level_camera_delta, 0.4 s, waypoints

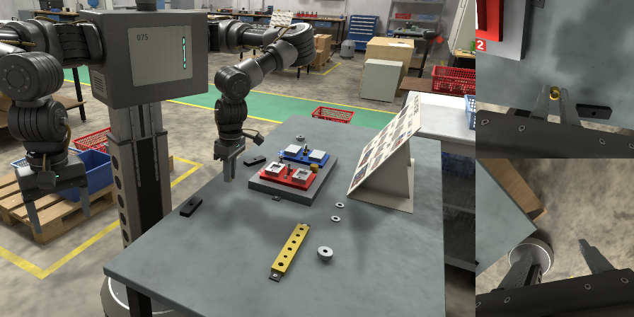R -342 421 569, 0 100 0, -79 0 -61, 80. L -10 502 909, 0 100 -1, -46 0 -89, 17. Base. Camera 1422, 1 44 90, 100 -3 0

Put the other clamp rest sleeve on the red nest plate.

R501500500500500500500 L646457554500500500484
